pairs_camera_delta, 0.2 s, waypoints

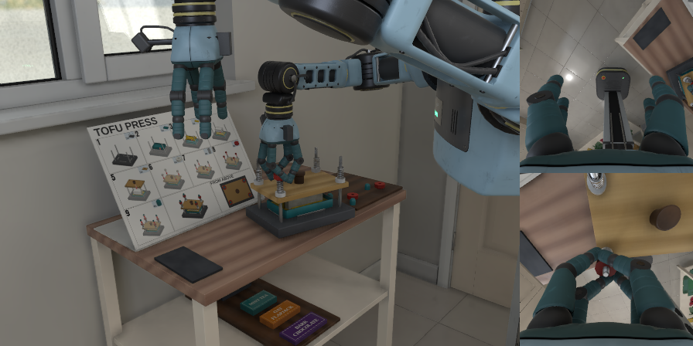R 46 5 1104, 3 95 31, 92 -15 37, 0, tips 19 -13 134, 19 -4 127, -19 14 134, -19 4 128. L -85 -79 716, 4 95 30, 10 -31 95, 112, tips 19 66 131, 19 -66 131, -19 -66 131, -19 66 131. Base. Camera 489, -3 -95 -31

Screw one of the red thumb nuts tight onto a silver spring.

R: position x=+1 y=-1 z=-1 rotation rx=-0.4 ry=+0.7 rz=-0.1 grip=+12 thumb thumb_x=+0 thumb_y=-4 thumb_z=-3 index index_x=+0 index_y=+20 index_z=+4 middle middle_x=+0 middle_y=+2 middle_z=-3 ring ring_x=+0 ring_y=-20 ring_z=+3 | L: position x=+1 y=+0 z=-1 rotation rx=+0.0 ry=+0.0 rz=+0.1 | base forward=+0 left=+0 turn_left=+0.0
